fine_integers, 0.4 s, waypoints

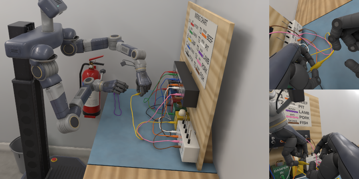R 489 -76 194, 93 3 -36, 29 -68 68, 11, tips 18 29 107, 18 66 108, 6 44 74, -10 40 66, -21 39 60. L 562 -64 161, -1 3 -100, -40 92 4, 0, tips 19 -36 106, 19 -56 107, 7 -45 63, -10 -43 56, -22 -42 51. Base. Camera 557 -1364 786, -2 91 -41, 100 5 7
48931,-7615,19435,20857,9418,14418,1101,1753,2885,10675,1783,6590,10814,584,4382,7441,-981,4026,6589,-2084,3907,5988,56230,-6445,16100,6334,-30695,-565,0,1888,-3568,10606,1886,-5606,10709,655,-4468,6269,-1037,-4283,5586,-2193,-4183,5067,0,0,0

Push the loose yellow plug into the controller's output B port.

49198,-6970,19355,20841,9448,14353,1067,1760,2874,10672,1781,6593,10808,570,4396,7500,-987,4016,6587,-2057,3912,5993,56528,-5824,15978,6336,-30645,-477,0,2141,-5017,9913,2189,-4135,9716,655,-4470,6260,-1059,-4313,5569,-2155,-4180,5062,5051,8188,33
